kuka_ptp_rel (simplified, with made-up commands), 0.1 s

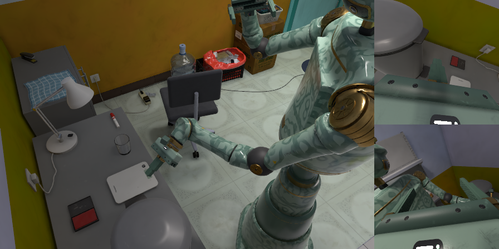R joints 50 16 -6 117 -96 104 -40, 315 -69 1555, -28 96 -7, 95 26 -18, 110. L joints 31 -2 -21 63 -20 -94 -73, 579 274 1096, 48 71 -52, 82 -57 -2, 0. Torso joints 594. Camera 280 794 1941, 20 -67 -72, -96 -27 -1

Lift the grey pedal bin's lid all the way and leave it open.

L: PTP_REL {A1 0.75, A2 0.48, A3 0.93, A4 -2.45, A5 0.18, A6 0.82, A7 1.11}
L: GRIP(0.3)
